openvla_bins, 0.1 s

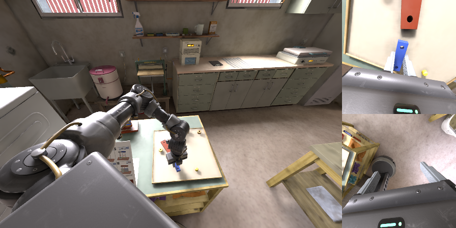R 613 273 207, 0 75 66, 82 38 -43, 110. L 31 302 713, 0 75 66, 94 -23 25, 22. Base. Head 35 41. Camera 1544, 0 -75 -66

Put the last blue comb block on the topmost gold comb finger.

128 128 128 128 128 128 255 115 115 132 128 121 122 1 128 128 128 128 128
